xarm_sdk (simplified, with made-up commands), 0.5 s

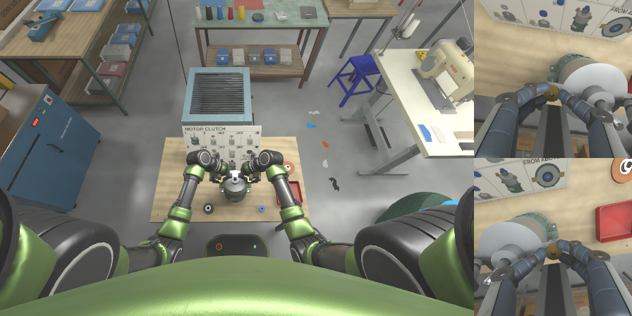R 430 -62 940, 0 -1 -100, -6 -100 1, 15, tips 0 -18 145, 12 14 146, -12 15 147. L 429 79 940, -1 1 -100, 6 -100 -2, 13, tips 0 16 145, 12 -14 146, -12 -15 146. Base. Head 0 63. Camera 97 0 1824, 45 0 -89, 0 -100 0
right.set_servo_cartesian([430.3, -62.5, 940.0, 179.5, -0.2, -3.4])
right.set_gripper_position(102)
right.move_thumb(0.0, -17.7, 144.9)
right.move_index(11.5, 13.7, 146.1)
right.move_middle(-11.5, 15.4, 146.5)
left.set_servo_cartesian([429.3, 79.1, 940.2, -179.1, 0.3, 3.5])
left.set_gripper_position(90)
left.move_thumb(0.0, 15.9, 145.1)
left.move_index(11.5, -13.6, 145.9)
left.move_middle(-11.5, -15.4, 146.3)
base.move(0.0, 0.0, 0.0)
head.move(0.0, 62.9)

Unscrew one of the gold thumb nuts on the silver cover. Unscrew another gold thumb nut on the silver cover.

right.set_servo_cartesian([429.0, -62.4, 940.5, 180.0, 0.2, 44.8])
right.set_gripper_position(0)
right.move_thumb(0.0, 1.4, 135.8)
right.move_index(11.5, 1.3, 140.9)
right.move_middle(-11.5, 0.3, 140.5)
left.set_servo_cartesian([430.5, 80.1, 940.6, -180.3, -0.2, 51.4])
left.set_gripper_position(0)
left.move_thumb(0.0, -6.4, 134.5)
left.move_index(11.5, -0.9, 140.2)
left.move_middle(-11.5, -0.2, 140.6)
base.move(0.1, -0.2, 0.0)
